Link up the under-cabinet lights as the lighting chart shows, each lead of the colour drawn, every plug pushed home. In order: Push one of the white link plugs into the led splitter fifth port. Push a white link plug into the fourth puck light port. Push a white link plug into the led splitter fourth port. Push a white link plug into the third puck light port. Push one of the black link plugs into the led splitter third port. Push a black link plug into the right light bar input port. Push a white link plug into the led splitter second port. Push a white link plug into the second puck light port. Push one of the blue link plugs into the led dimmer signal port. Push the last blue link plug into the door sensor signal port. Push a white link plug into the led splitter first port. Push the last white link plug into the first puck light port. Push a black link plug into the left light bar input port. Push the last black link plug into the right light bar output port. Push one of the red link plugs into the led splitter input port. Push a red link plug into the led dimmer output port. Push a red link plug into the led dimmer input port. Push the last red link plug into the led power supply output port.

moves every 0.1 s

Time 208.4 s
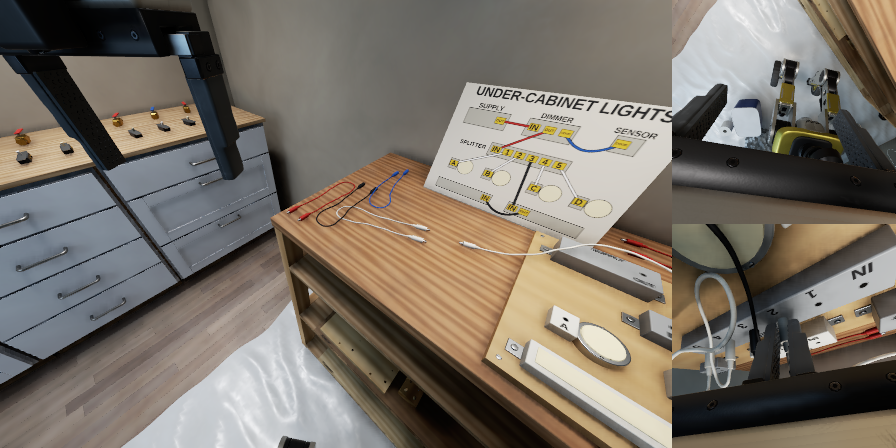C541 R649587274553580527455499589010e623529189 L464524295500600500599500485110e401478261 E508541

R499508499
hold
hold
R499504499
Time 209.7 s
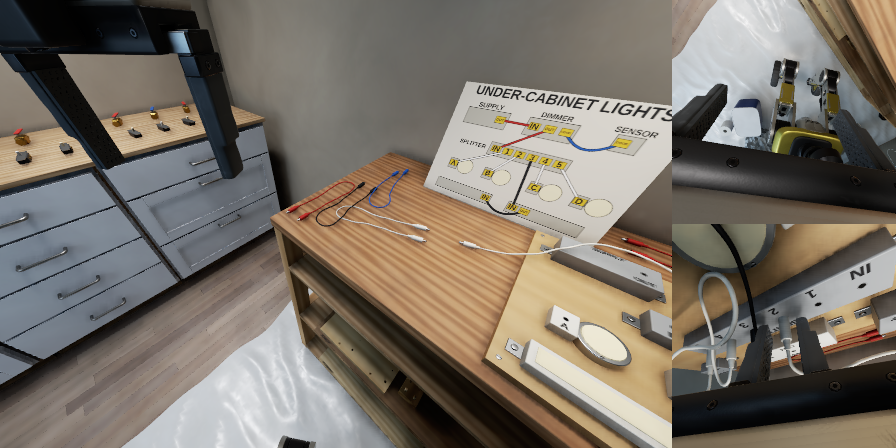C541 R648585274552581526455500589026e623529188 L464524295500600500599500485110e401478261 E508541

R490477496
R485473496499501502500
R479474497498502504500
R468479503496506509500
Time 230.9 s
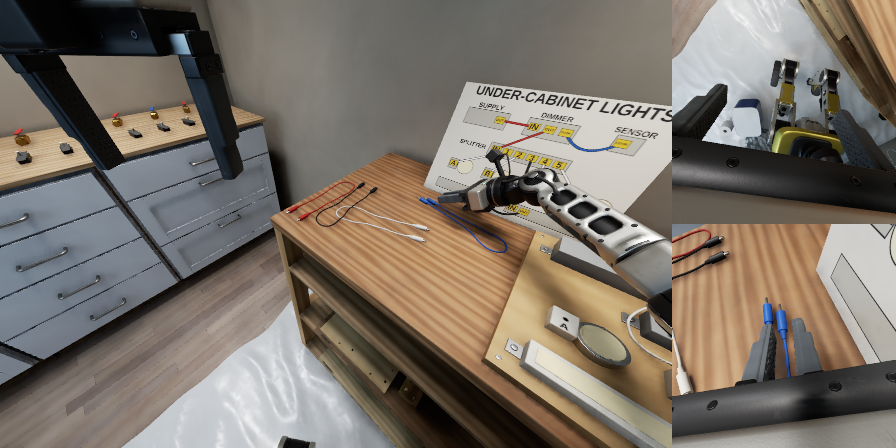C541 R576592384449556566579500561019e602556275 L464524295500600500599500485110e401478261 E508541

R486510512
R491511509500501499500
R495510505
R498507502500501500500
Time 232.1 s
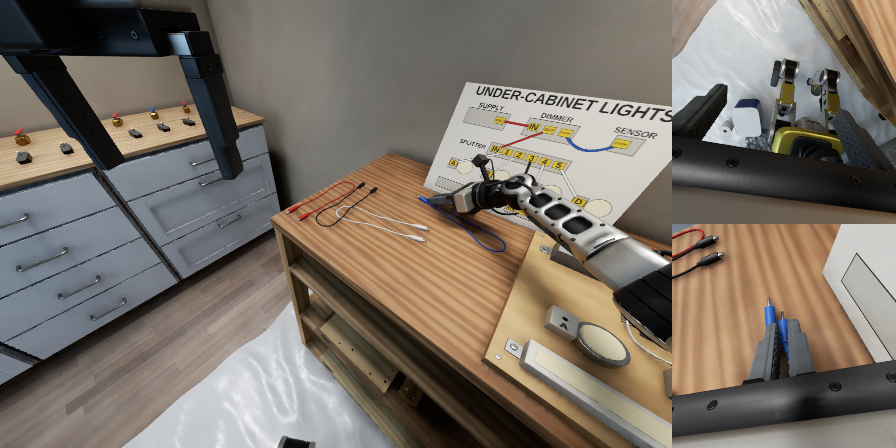C541 R573596387451555567580499560010e597558279 L464524295500600500599500485110e401478261 E508541

hold
hold
R501499499
R502493497498500499500
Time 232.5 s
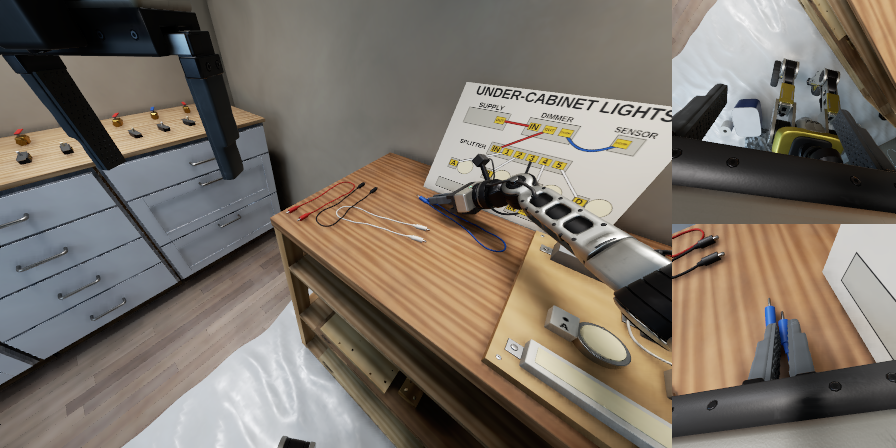C541 R573596387451556567580500560010e597558279 L464524295500600500599500485110e401478261 E508541

R507479492496500497500
R513468486494500495500
R522463478490500493500
R529462470486499491500
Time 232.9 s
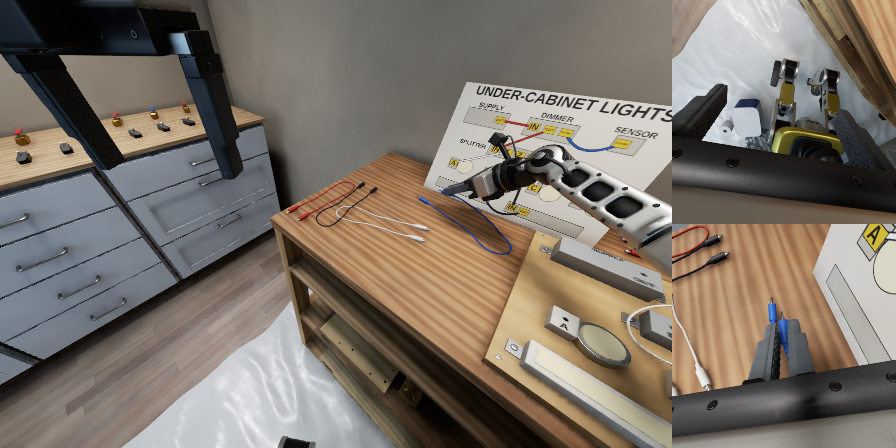C541 R580582380456567560580500560010e605549275 L464524295500600500599500485110e401478261 E508541

R536464464485499490500
R541469460484500489500
R544474457484500489500
R545477455484500488500
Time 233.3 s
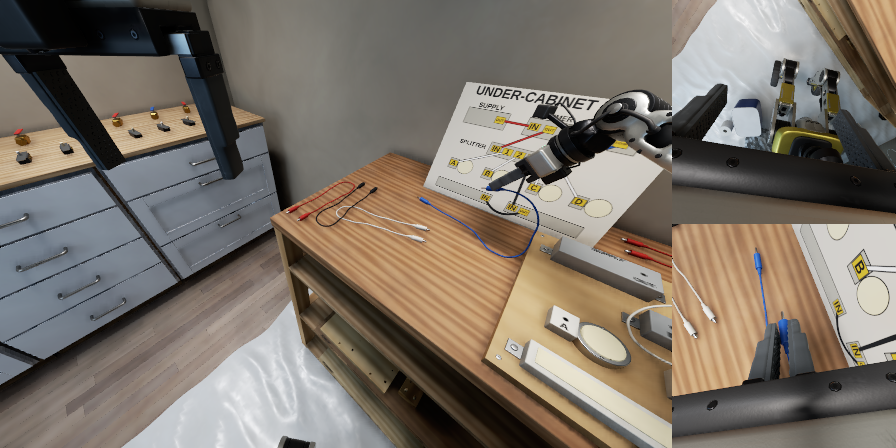C541 R598570362469585543580500560010e614537269 L464524295500600500599500485110e401478261 E508541

R546480453484499488500
R547481453483499489500
R547482453483500489500
R548483453484500488500
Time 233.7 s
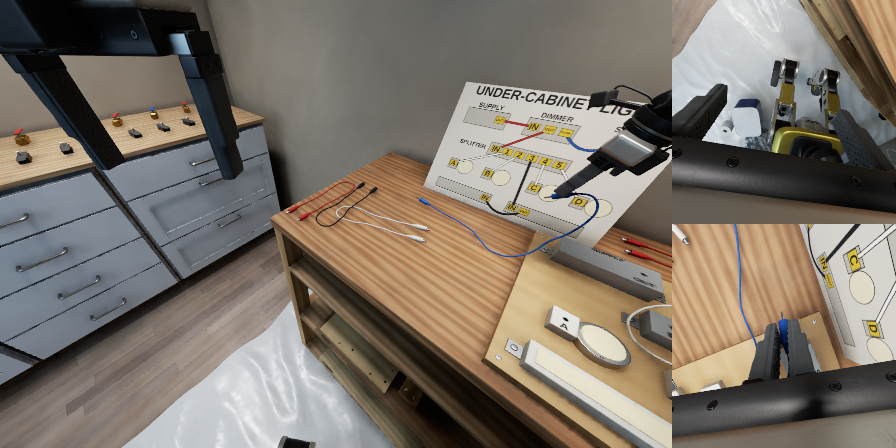C541 R618562343484596522580500559010e619529262 L464524295500600500599500485110e401478261 E508541

R549484452484500488500
R549485451484500489500
R548486451484499489500
R549486451483499489500
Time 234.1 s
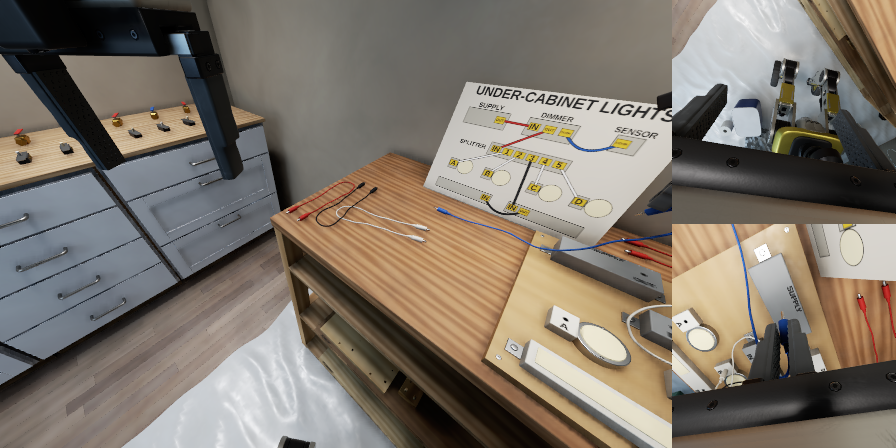C541 R638555322501600499580500560010e622524256 L464524295500600500599500485110e401478261 E508541

R549487451483500488500
R549488452484500488500e504487487
R549489451484499488500e504483484
R549490451484499489500e503485485
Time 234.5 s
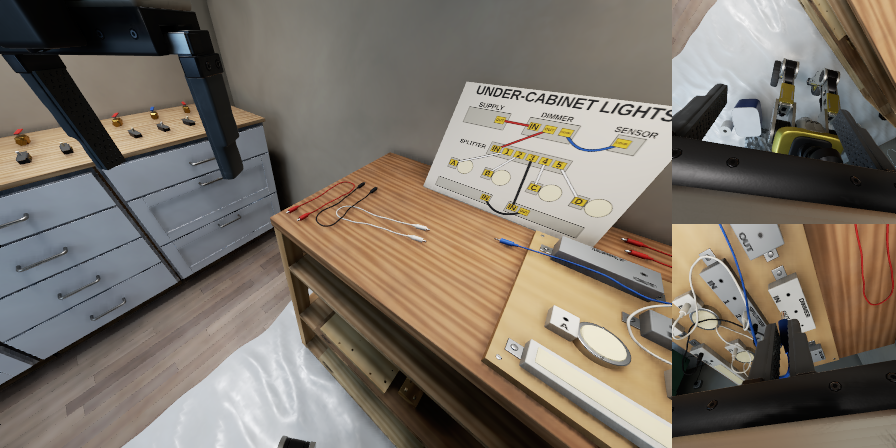C541 R659550301518595476580500560010e624518251 L464524295500600500599500485110e401478261 E508541

R549494452484500489500
R547498454485500489500
R540506461487500490500
R530514470489500492500
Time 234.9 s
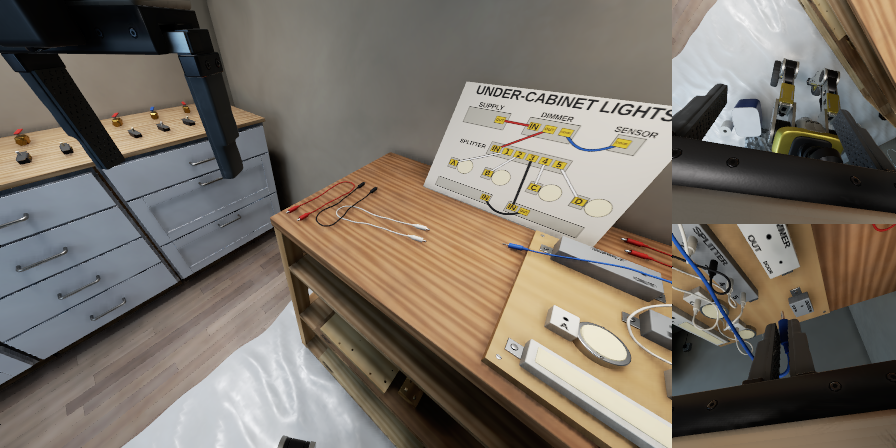C541 R678551283531585458581500559010e626517245 L464524295500600500599500485110e401478261 E508541

R518522483493499495500
R509528492497499498500
R504531497499500499500
R501532499
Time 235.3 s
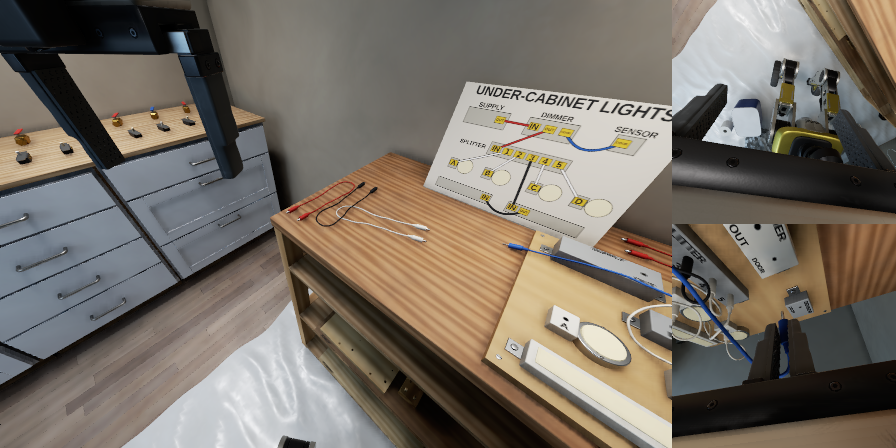C541 R682563280534582453580500560010e627522243 L464524295500600500599500485110e401478261 E508541

R500532500
R499532500
R499529501
R500526501
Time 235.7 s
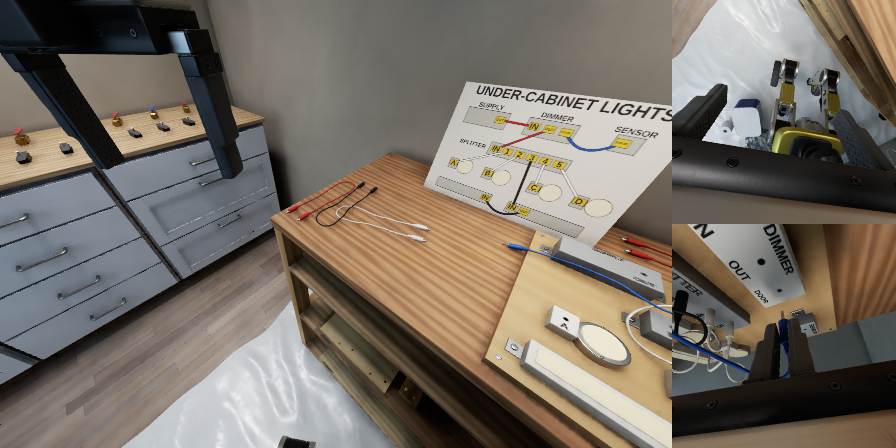C541 R681576280534582453580500560010e628527242 L464524295500600500599500485110e401478261 E508541

R500519500
R500512500
R500506500
hold
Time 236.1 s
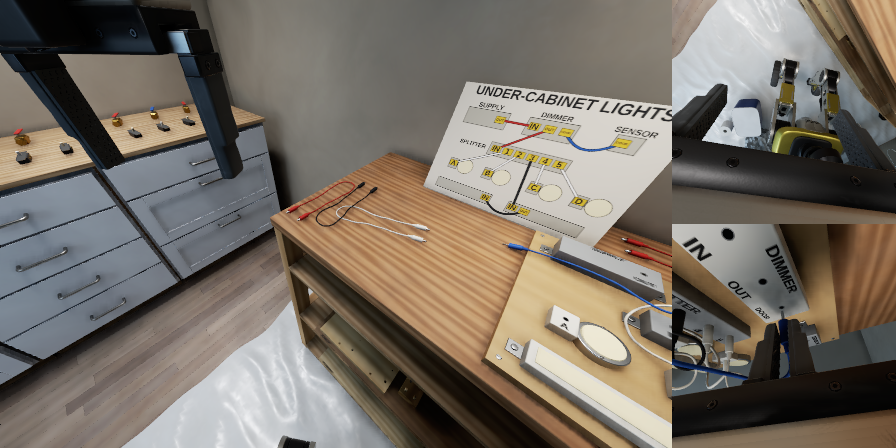C541 R681581280534582454580500560010e628528242 L464524295500600500599500485110e401478261 E508541

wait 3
R500500500
R500502500
R500504500499500499500
R500506501
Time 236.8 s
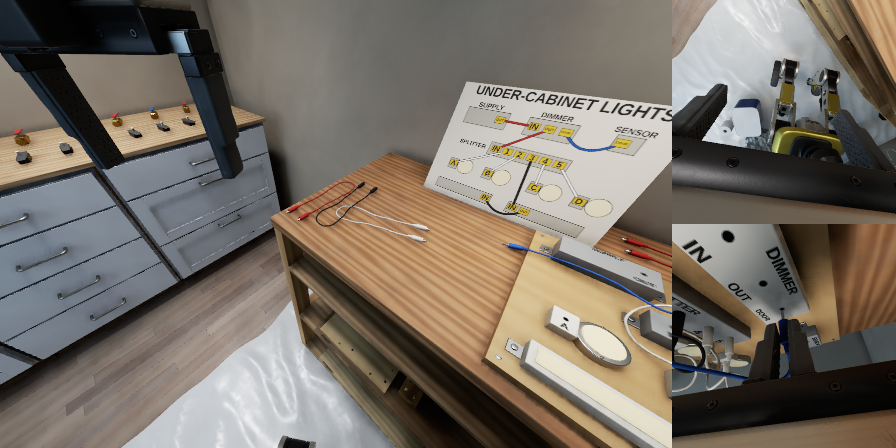C541 R681582280534581453580500559010e628529243 L464524295500600500599500485110e401478261 E508541

R500508501
R500509500
R500511500
R500512500
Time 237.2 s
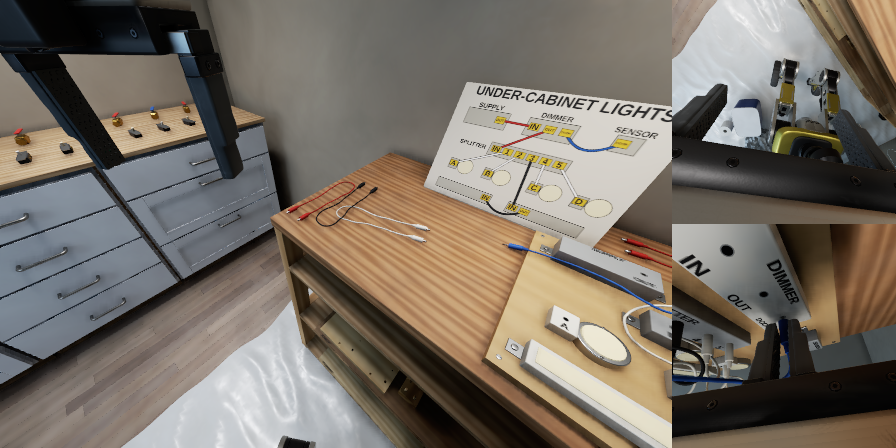C541 R682584280535581453580500559010e628530244 L464524295500600500599500485110e401478261 E508541

R500512499
hold
hold
R500507500
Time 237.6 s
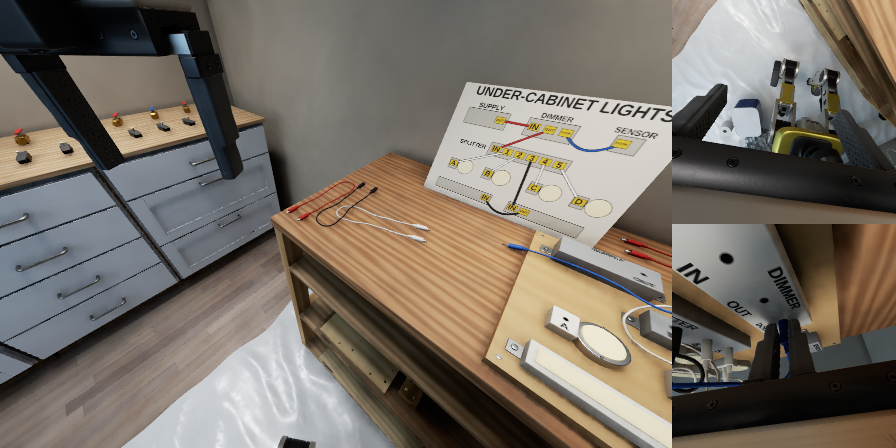C541 R682586280536580452580499560010e628530244 L464524295500600500599500485110e401478261 E508541

hold
hold
R500504500
R500501500501500502516
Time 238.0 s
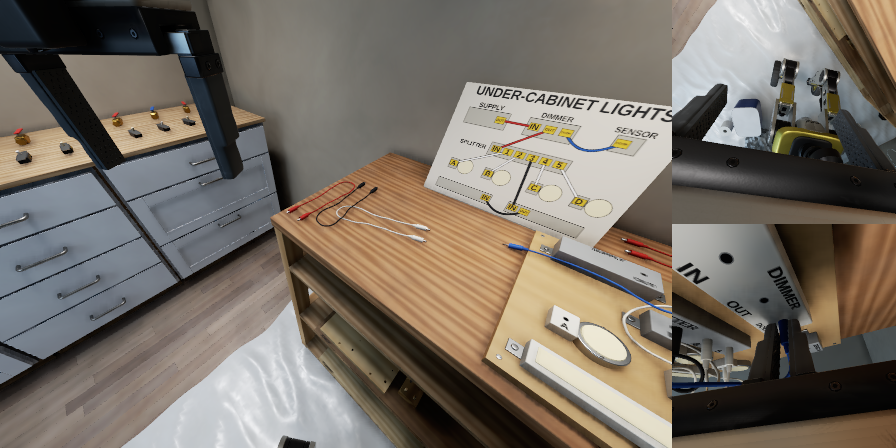C541 R682586280536580452580500559010e628530244 L464524295500600500599500485110e401478261 E508541

R499500500
hold
hold
hold
hold
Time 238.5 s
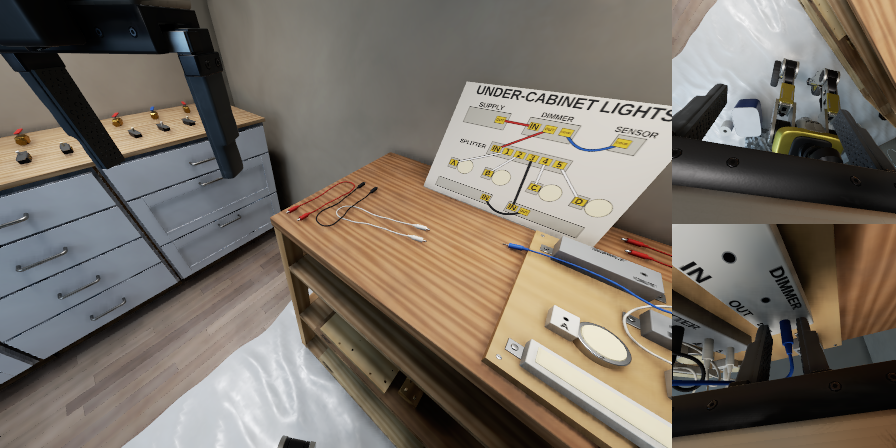C541 R681586280535581453580500559026e628530243 L464524295500600500599500485110e401478261 E508541

R499495502
R498490504
R495482507
R492475510501500500500
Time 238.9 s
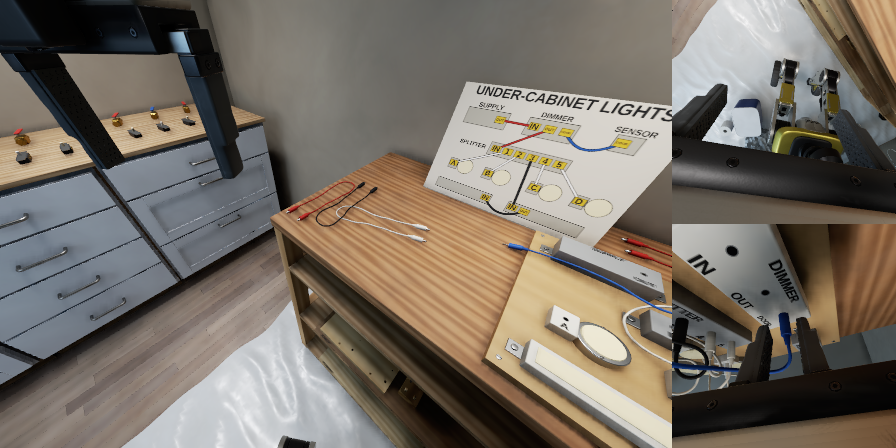C541 R680581281535581453580500559026e627529244 L464524295500600500599500485110e401478261 E508541

R486471515503499502500
R480472520506499504500
R470479528511499509500e498488503
R459487536516498513500e499490501
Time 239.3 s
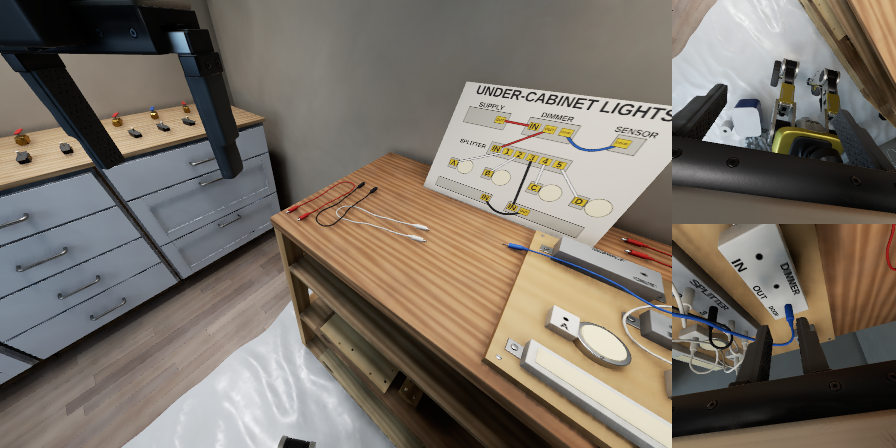C541 R672570290529588462580500561026e627524245 L464524295500600500599500485110e401478261 E508541

R450496541520497516500
R445504544523497518500
R442509545524497520500
R441512544524497520500
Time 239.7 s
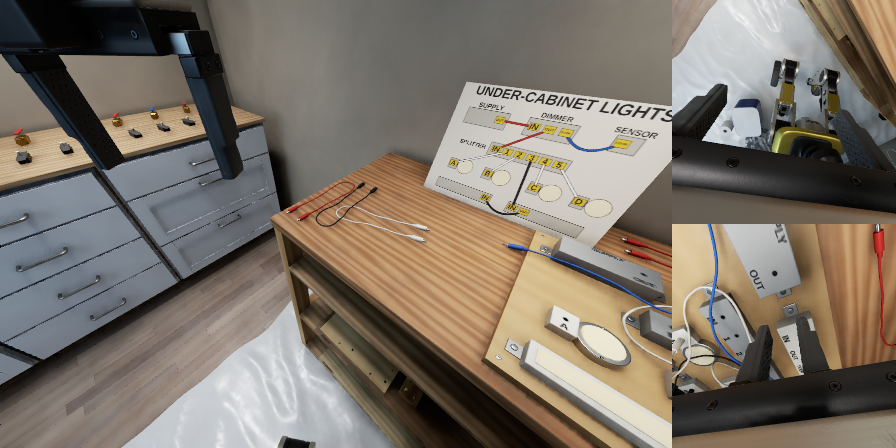C541 R649571309507600493577499564026e627525243 L464524295500600500599500485110e401478261 E508541

R441514544523497521500
R442516543523497521500
R445520541523498521500
R450523537522498520500
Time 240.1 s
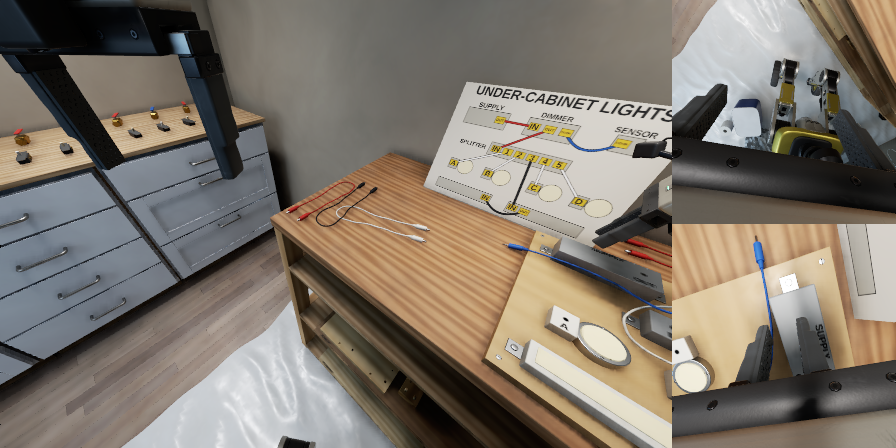C541 R624577327477594525574500568026e628530241 L464524295500600500599500485110e401478261 E508541

R461526529518498516500e501513499
R473526520513499512500e500510501
R486522511508499507500
R495516504
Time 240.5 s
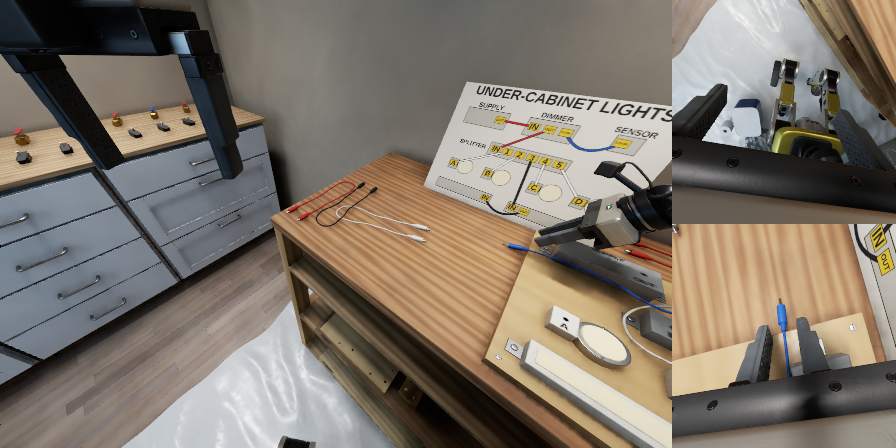C541 R611587336460582542572500569026e628534241 L464524295500600500599500485110e401478261 E508541

R499508501501500501500
hold
hold
hold
R496504503500501500500
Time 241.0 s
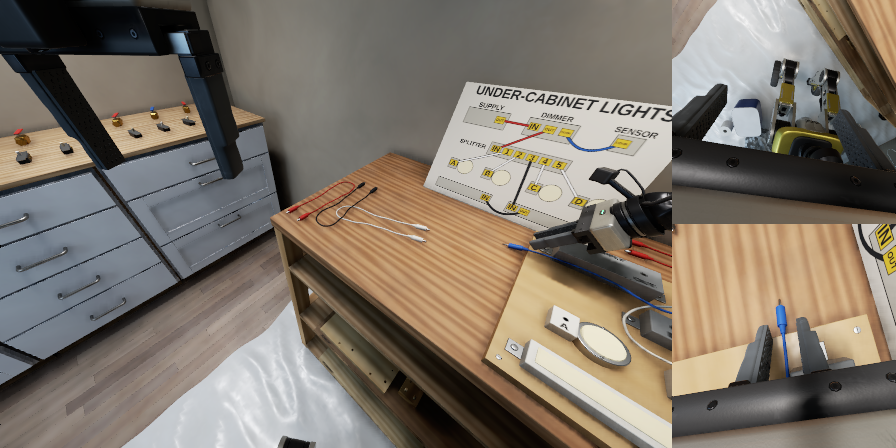C541 R611589336459581542572500569026e628535241 L464524295500600500599500485110e401478261 E508541

R492508506500502500500
R490512507500502500500
R491514507500502501500
R493513505
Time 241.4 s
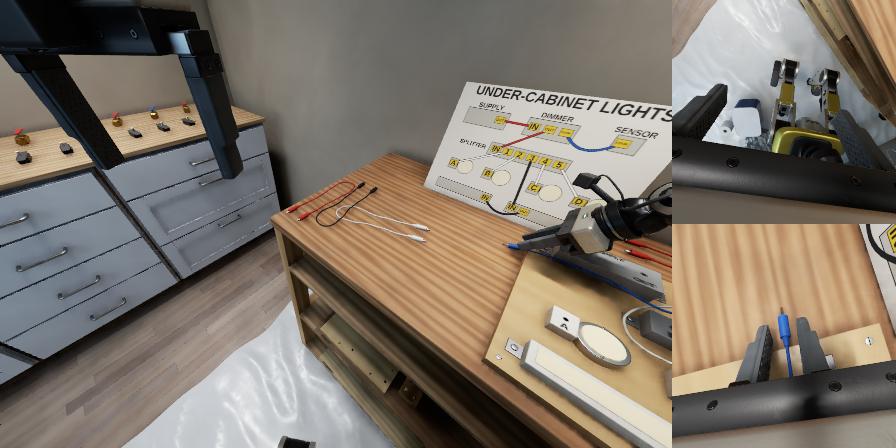C541 R607593339460581543574500567026e627536244 L464524295500600500599500485110e401478261 E508541

R498510502500501500500
R500505500
hold
hold
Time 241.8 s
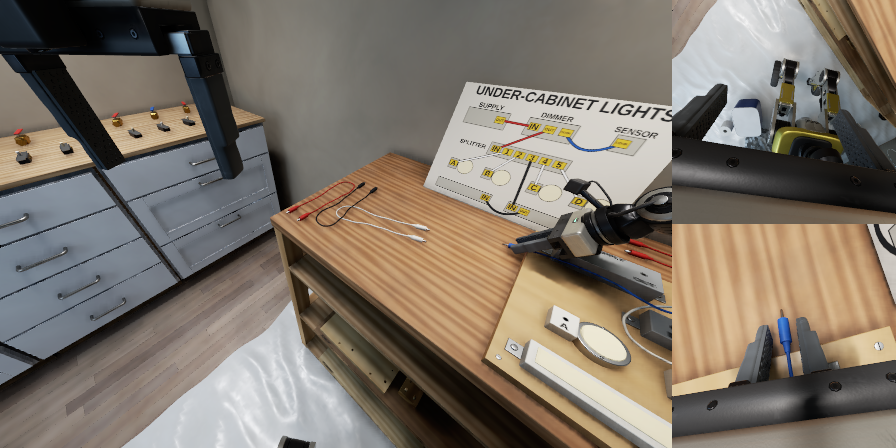C541 R607596339460581544574500567026e627537245 L464524295500600500599500485110e401478261 E508541

R500500500500500500474
hold
hold
hold
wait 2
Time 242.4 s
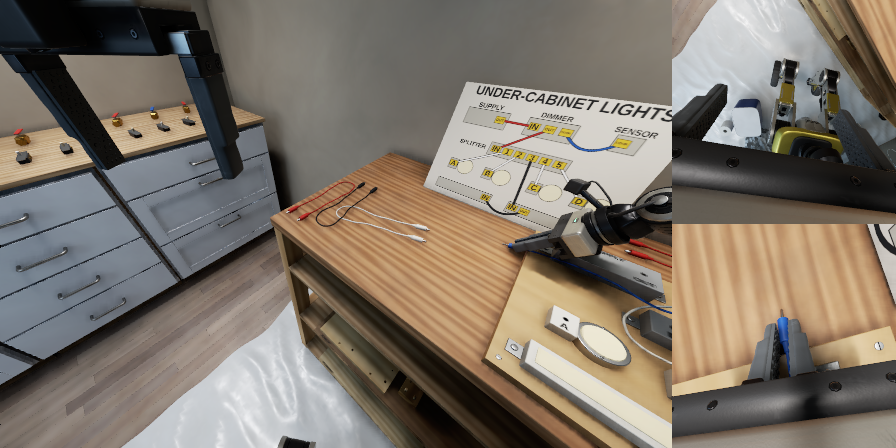C541 R607596339460581544574500567011e627537245 L464524295500600500599500485110e401478261 E508541

R501495499
R502488498
R504476497498499498500
R505465495496497496500
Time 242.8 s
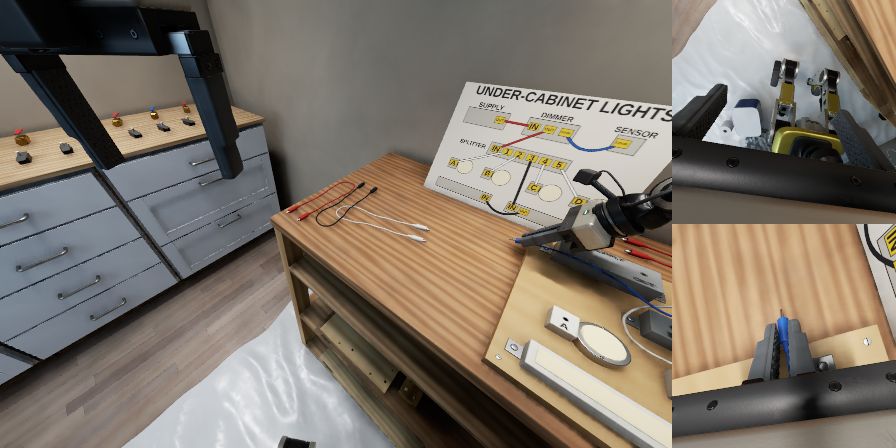C541 R608589338462582542574500568011e627536244 L464524295500600500599500485110e401478261 E508541

R508455492494495494500
R512449488492494492500
R518447483491494491500
R523448479491494490500e498478504
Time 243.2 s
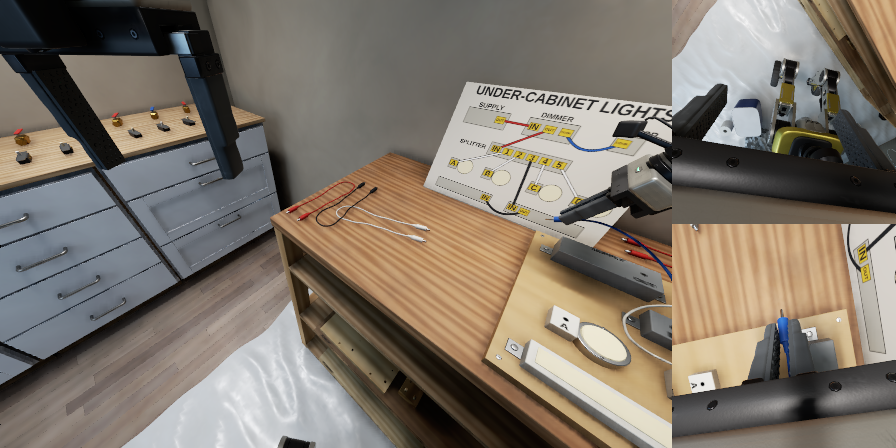C541 R614568332469590530568499573011e627529244 L464524295500600500599500485110e401478261 E508541

R529452474491493490500e498479502
R534456470490493490500e497480501
R539463466490493489500
R542467464491493489500
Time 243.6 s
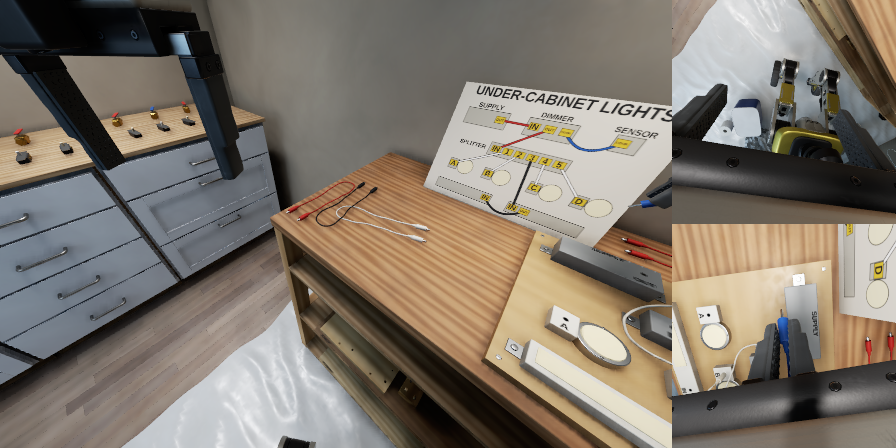C541 R629550319481597515560499580011e626520244 L464524295500600500599500485110e401478261 E508541

R545474461492493489500
R547479459492493489500
R549485458492494488500
R551489458492494488500e502493487
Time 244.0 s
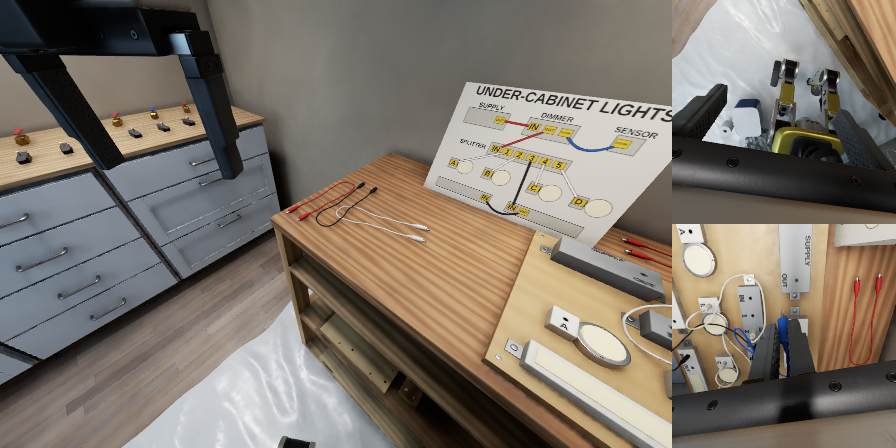C541 R649541302496600503552499585011e627517240 L464524295500600500599500485110e401478261 E508541

R552494457492493488500e502493484
R551498457492493487500e503497482
R551503457493493487500
R552508458494493487500
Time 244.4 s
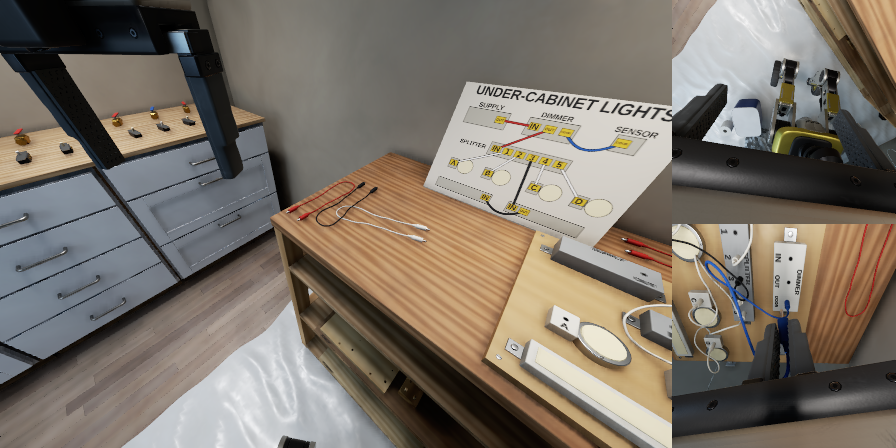C541 R671540284514599494543499590011e628516233 L464524295500600500599500485110e401478261 E508541

R551514459494493487500
R550518460494493487500
R548524462494493487500
R545530465494493486500
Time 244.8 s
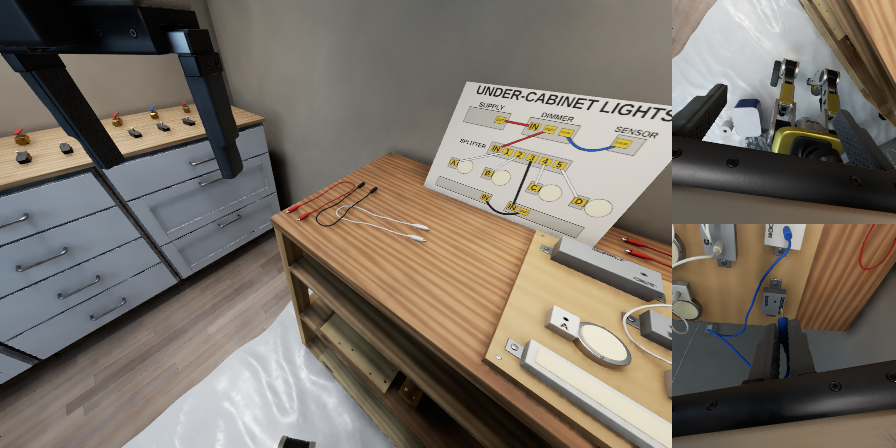C541 R691549267532594488535500594011e630523224 L464524295500600500599500485110e401478261 E508541

R540538469495493486500
R534543473496493486500
R526546480497494488500
R519547486497495490500
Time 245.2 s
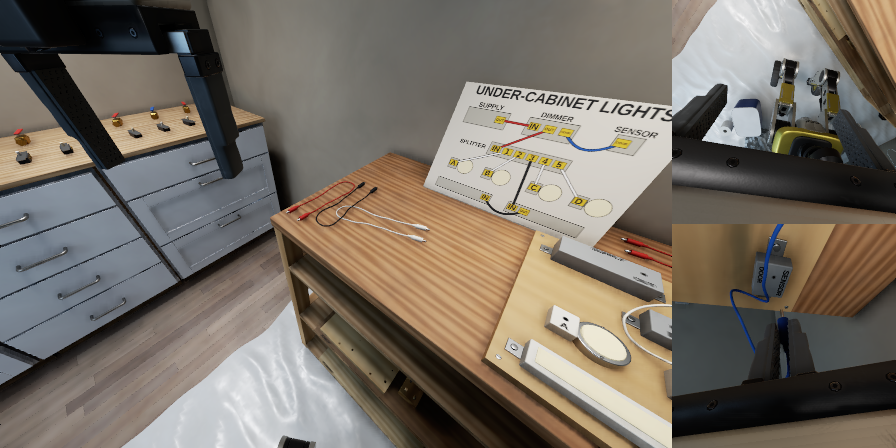C541 R704567257550585486526500597011e630533212 L464524295500600500599500485110e401478261 E508541

R511542492498496493500
R506534496499497495500
R502522498
R500513499
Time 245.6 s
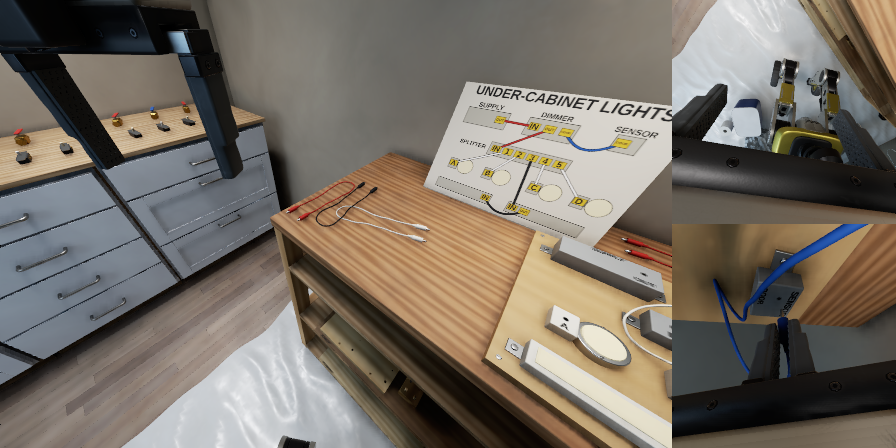C541 R707580255556582487523500597011e629536207 L464524295500600500599500485110e401478261 E508541

hold
R500502500
R500500500
hold
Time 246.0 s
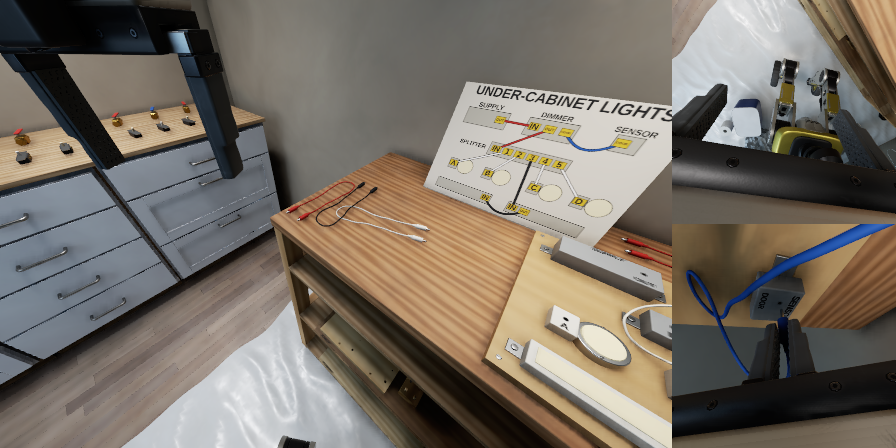C541 R707581255556582487523500597011e629536207 L464524295500600500599500485110e401478261 E508541

hold
hold
hold
R500501500e499503500
R499502500500500499500e500505500
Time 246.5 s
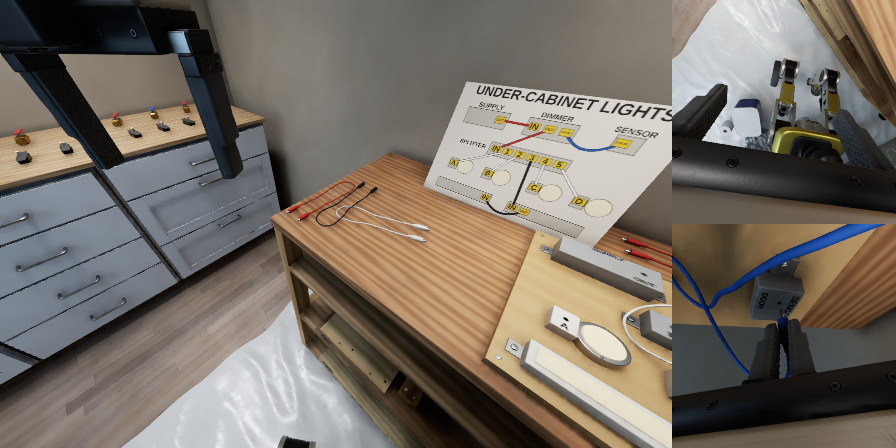C541 R707581255556582487523500597011e629536207 L464524295500600500599500485110e401478261 E508541

R499504500
R499506500500500499500
R500508499
R500508499
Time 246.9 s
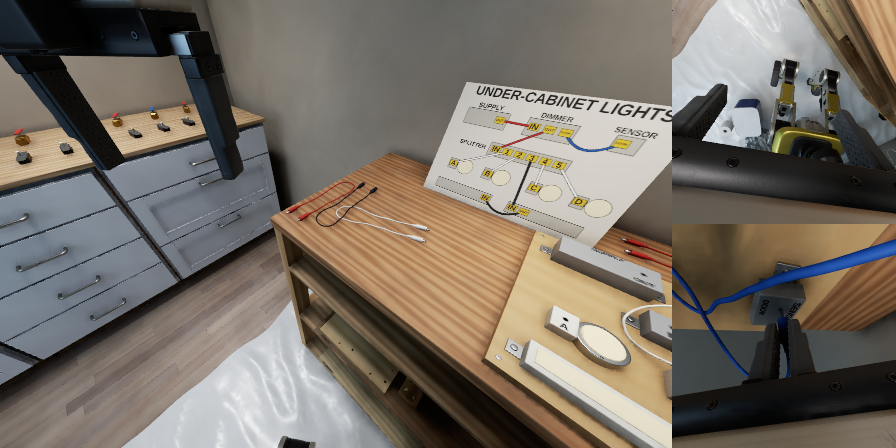C541 R706584255557581487523500597011e629538207 L464524295500600500599500485110e401478261 E508541

R500510499
R499512500
R499512499
R499512499
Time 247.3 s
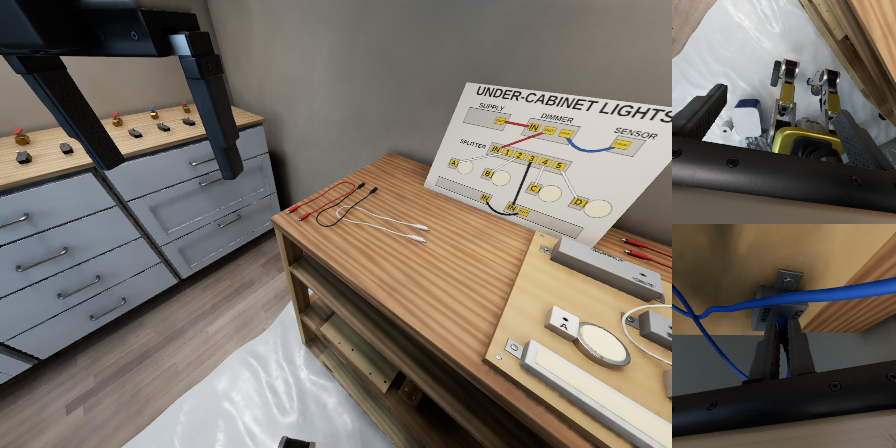C541 R707586255559580487523499597011e630538207 L464524295500600500599500485110e401478261 E508541

R499512499
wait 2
R500512499
hold
R501512498
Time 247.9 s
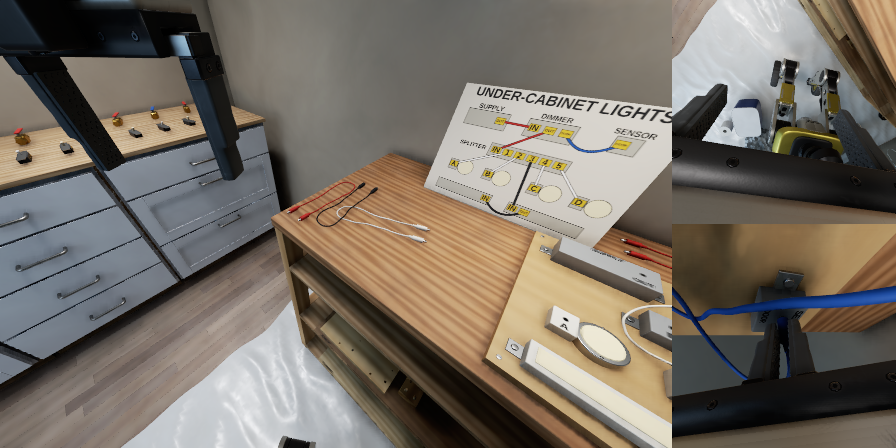C541 R707586256559579487523499597011e630538207 L464524295500600500599500485110e401478261 E508541

hold
R501512498
hold
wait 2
R500504499
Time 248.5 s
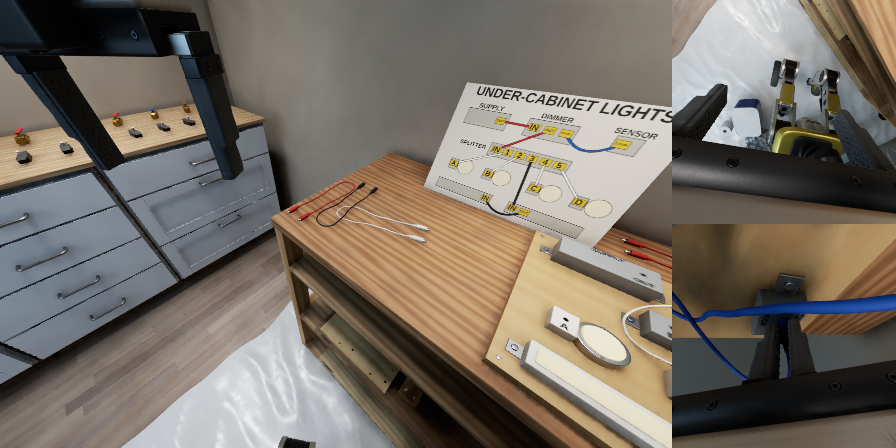C541 R707587255558580487523499597011e630538207 L464524295500600500599500485110e401478261 E508541

R500501500500500502515
R499500500
hold
hold
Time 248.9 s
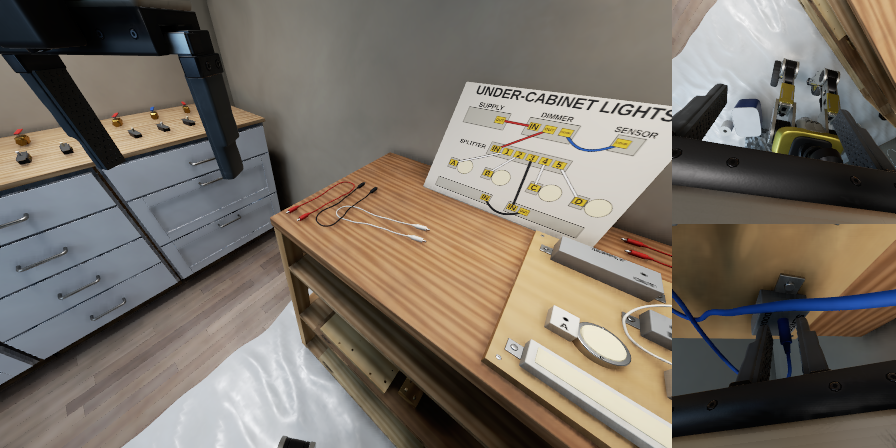C541 R706587255557581487523500597026e629537207 L464524295500600500599500485110e401478261 E508541

hold
hold
R498496501
R495491502
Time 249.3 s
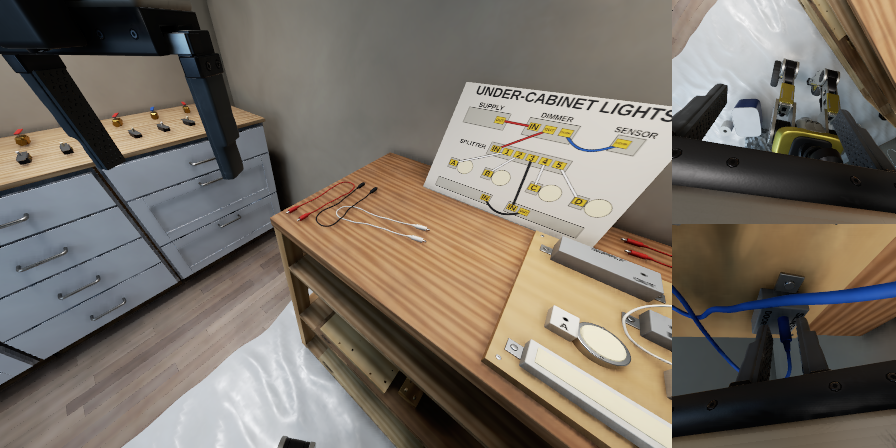C541 R706586255557581487523500597026e629538207 L464524295500600500599500485110e401478261 E508541

R491484503
R488478503
R485473504
R483470505500502501500
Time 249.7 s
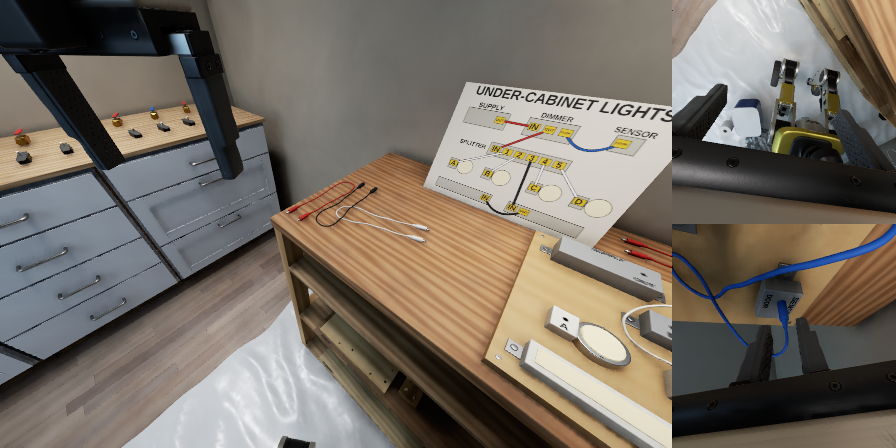C541 R700576257557581487523500597026e629538205 L464524295500600500599500485110e401478261 E508541

R479467508501505504500
R475465513502509508500
R469465520504514512500
R463466527506519515500
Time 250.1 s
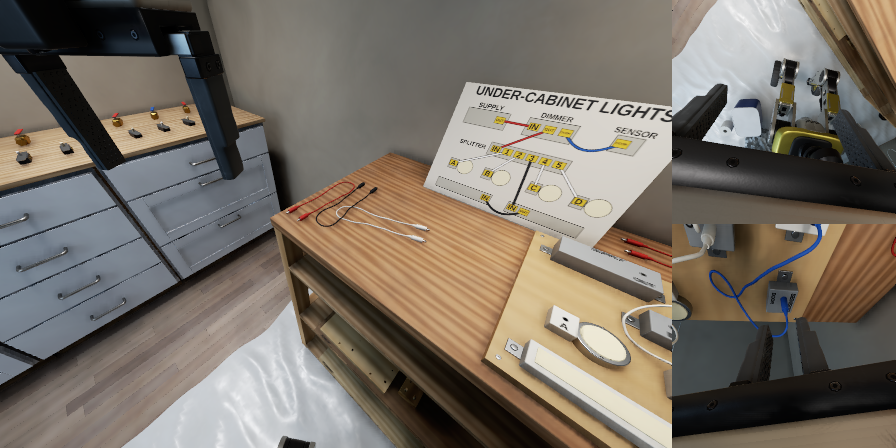C541 R688561263543589483538499592026e630534211 L464524295500600500599500485110e401478261 E508541

R458469533508521517500
R455472538509522517500
R454476541510522517500e496474531
R454479543512522516500
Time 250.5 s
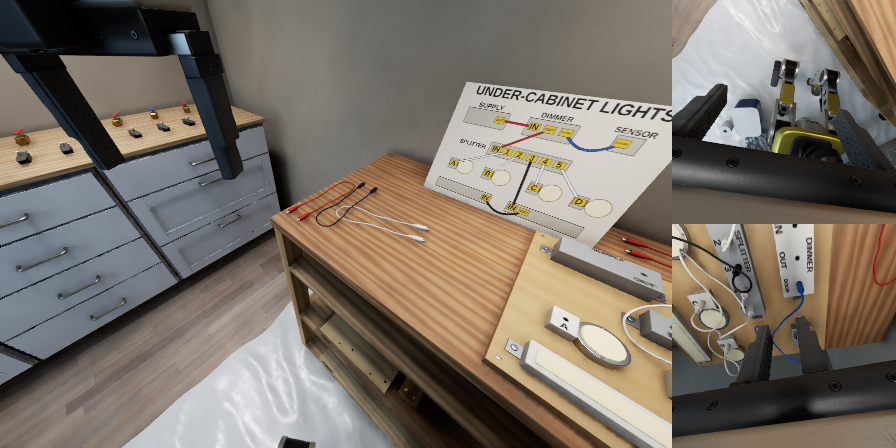C541 R669549280515598487566500575026e630523226 L464524295500600500599500485110e401478261 E508541

R454481544514523514500
R454484546515522513500
R455484547516522512500
R455485548517522510500
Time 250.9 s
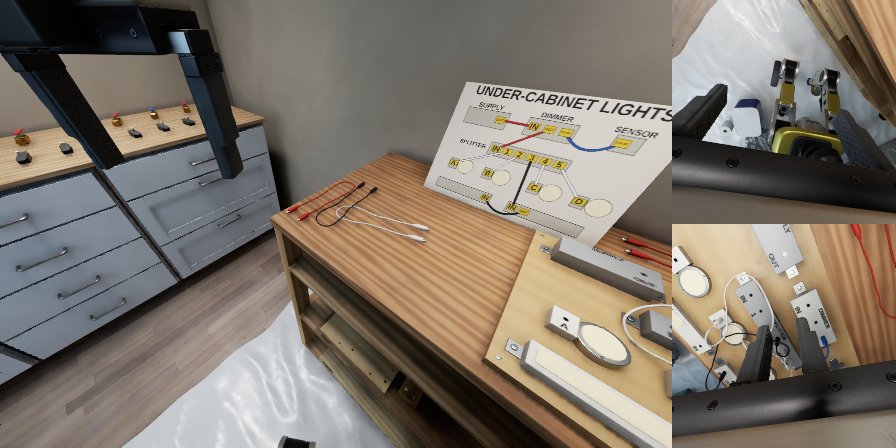C541 R649542299495600508587500550026e629517233 L464524295500600500599500485110e401478261 E508541

R456487549518522509500
R456488549519523508500
R457490549520523506500
R459493549520522504500e500500500
